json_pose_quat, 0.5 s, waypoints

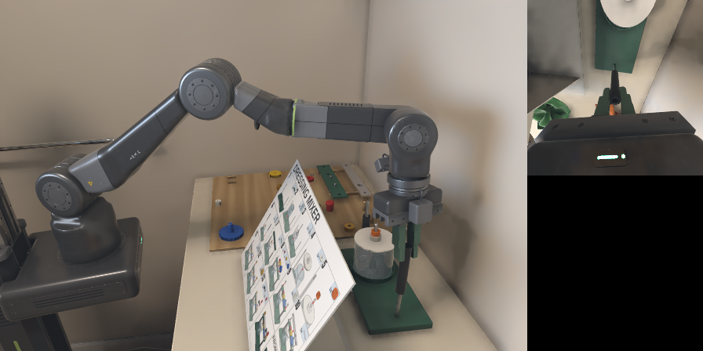R 697 -392 179, 1 -14 -99, 100 9 0, 17. Base. Camera 332 -893 632, 19 88 -44, 97 -23 -5
{"arm": {"position": [0.697, -0.392, 0.179], "rotation": [0.049, 0.674, 0.736, -0.047], "gripper": 0.017}, "base": [0.000, 0.000, 0.000]}

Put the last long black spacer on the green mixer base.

{"arm": {"position": [0.697, -0.392, 0.115], "rotation": [0.049, 0.676, 0.734, -0.047], "gripper": 0.012}}
